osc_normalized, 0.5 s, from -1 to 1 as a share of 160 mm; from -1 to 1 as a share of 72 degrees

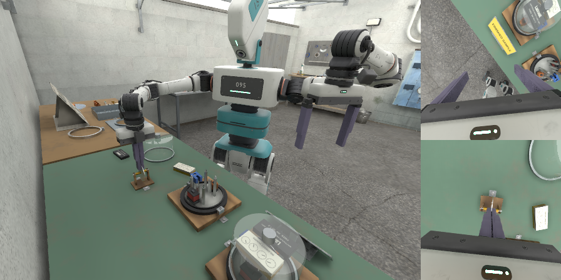R 565 -258 937, 0 0 -100, -90 43 0, 1. L 445 347 1134, 0 0 -100, 60 -80 0, 128. Base. Camera 1051 275 1363, -83 -39 -41, -44 90 3

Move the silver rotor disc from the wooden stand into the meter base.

[-0.007, 0.087, 0.446, 0.000, 0.000, 0.000, 1.00, 0.000, 0.000, 0.000, 0.000, 0.000, 0.000, -1.00, 0.000, 0.000, 0.000]
